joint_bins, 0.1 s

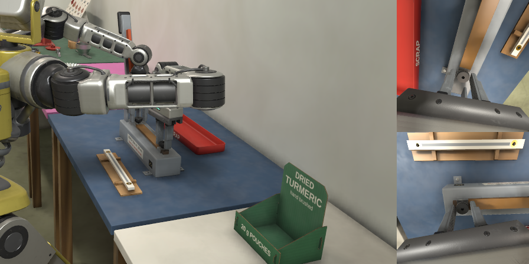R joints 99 56 -103 118 -88 83 -102, 387 -218 89, 0 0 -100, 30 95 0, 34. L joints 105 1 -116 69 115 -73 127, 493 -21 89, 0 0 -100, -92 39 0, 34. Torso joints 332. Base. Camera -693 -1089 640, 77 54 -35, 59 -80 8

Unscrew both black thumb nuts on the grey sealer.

129 128 127 128 128 127 170 78 125 129 132 128 123 125 87 78 128 128 128 128
